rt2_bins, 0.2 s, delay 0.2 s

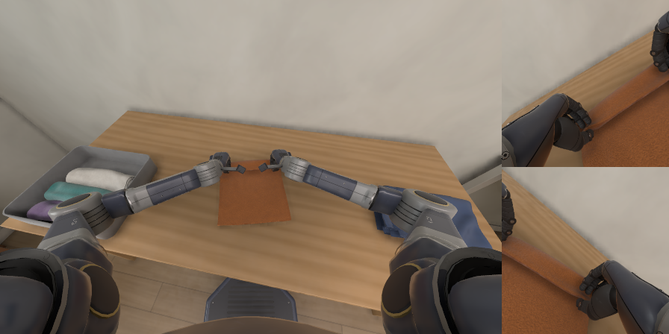R 578 -103 833, 21 10 -97, 97 7 21, 14, tips 15 32 125, 21 61 125, 4 61 125, -13 62 122, -28 63 109. L 566 103 833, 21 -9 -97, -98 -1 -21, 9, tips 15 -36 124, 21 -60 125, 4 -60 125, -13 -58 122, -28 -60 109. Base. Head 0 52. Camera 109 0 1425, 62 0 -79, 0 -100 0

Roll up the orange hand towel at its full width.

0 127 128 128 127 147 130 196 128 126 128 128 130 128 128 130 128 128 129 128 128 129 128 127 128 127 128 145 127 196 128 130 128 128 125 128 128 126 128 128 126 128 128 126 128 128 128 128 128 128
